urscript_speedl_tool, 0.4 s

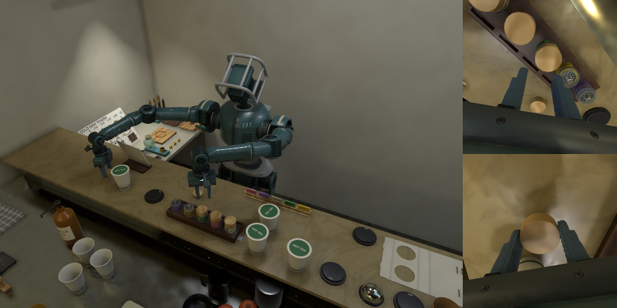R -673 1010 1271, 1 100 1, 14 -1 99, 49. L -135 895 958, 0 100 1, -100 0 -10, 34. Base. Camera 1063, -1 58 81, 100 2 0

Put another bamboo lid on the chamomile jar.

speedl(in_tool([-0.078, -0.031, -0.197, 0.02, 0.05, -0.12]), a=5) # right
rq_move(161) # right
speedl(in_tool([-0.049, -0.228, 0.008, 0.00, 0.00, -0.66]), a=5) # left
rq_move(211) # left
set_base([0.000, 0.000, 0.000])
